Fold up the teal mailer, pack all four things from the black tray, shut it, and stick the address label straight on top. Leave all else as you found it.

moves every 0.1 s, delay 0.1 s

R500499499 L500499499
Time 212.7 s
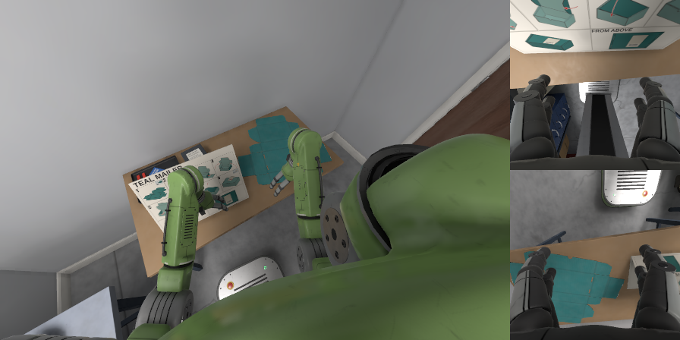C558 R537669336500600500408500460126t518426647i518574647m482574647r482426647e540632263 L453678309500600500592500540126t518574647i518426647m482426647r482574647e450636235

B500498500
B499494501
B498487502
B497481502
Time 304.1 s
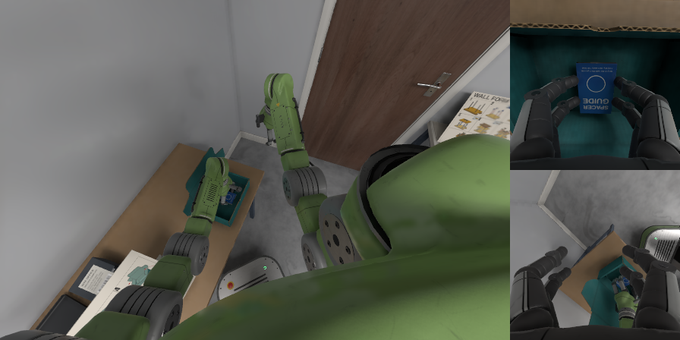C558 R514651388491598519539521410080t519452647i518548646m482548646r482452646e533613304 L465714342500600499462499407051t518535647i518468646m482469646r482535646e456637267

L499512498
L499507499
hold
hold
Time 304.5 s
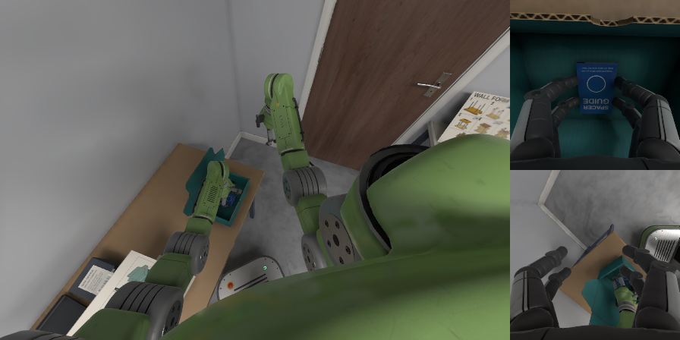C558 R514651388491598519539521410080t519452647i518548646m482548646r482452646e533613304 L465718342500600500462500407051t518535647i518468646m482469646r482535646e456637267

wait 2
Lt500494499i500510498m500509498r500491499
Lt500499500i500500501m500500501r500499500
Lt500501500i500499500m500499500r500501500
Lt500501500i500498500m500499500r500501500
Lt500502500i500498500m500498500r500502500
Lt500503500i500497500m500497500r500503500
Lt500508500i500489500m500488500r500509500
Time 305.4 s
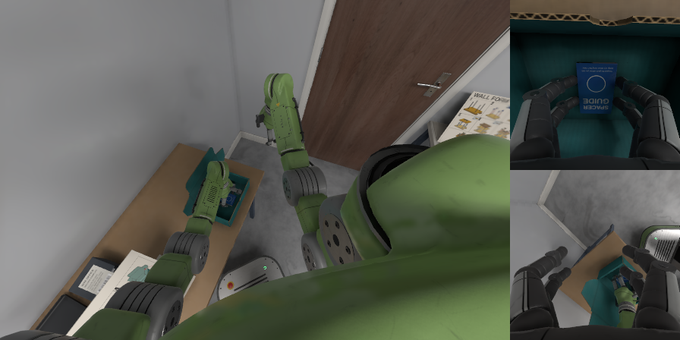C558 R514651389491598519539521410080t519452647i518548646m482548646r482452646e533613304 L465718342500600500462500407055t518537647i518466646m482467647r482537646e455637267

Lt500506500i500486500m500486500r500511500
Li500486500m500486500r500511500
Li500490500m500490500r500508500
hold
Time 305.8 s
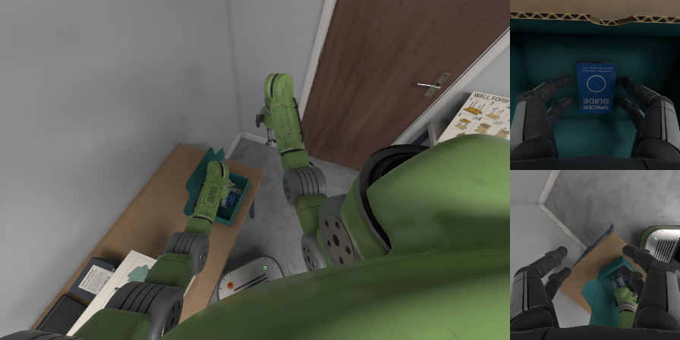C558 R514651389491598519539521410080t519452647i518548646m482548646r482452646e533613304 L465718342500600500462500407071t518544647i518457647m482457647r482545646e455637267

Lr500503500
L500497498i500499500m500499500r500501500
L500490498i500501500m500501500
L499477499i500504500m500504500r500496500
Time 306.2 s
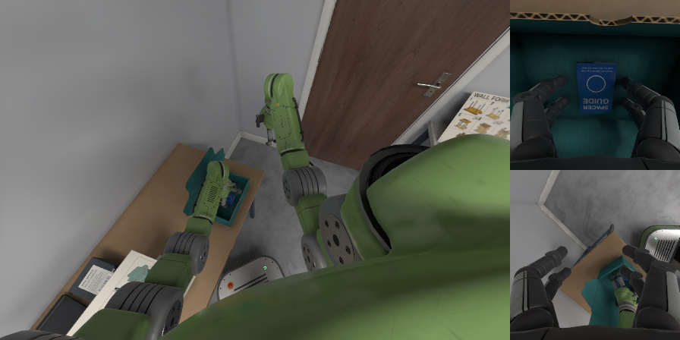C558 R514651388491598519539521410080t519452647i518548646m482548646r482452646e533613304 L465718342500600500462500407078t518544647i518450647m482450647r482550646e455637267

L499464499i500505500m500505500r500495500
L500455498i500504500r500495500
L500450497
L496451486
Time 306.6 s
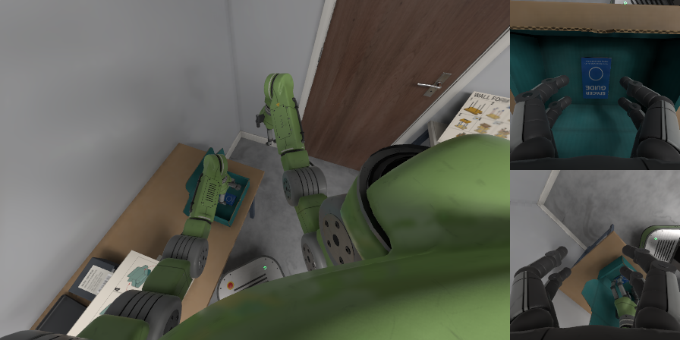C558 R514651388491598519539521410080t519452647i518548646m482548646r482452646e533613303 L465704342500600501462501407074t518544647i518454646m482454647r482546646e455637265

L491457468i500501500m500501500
L487462455
L486464450
L486464450
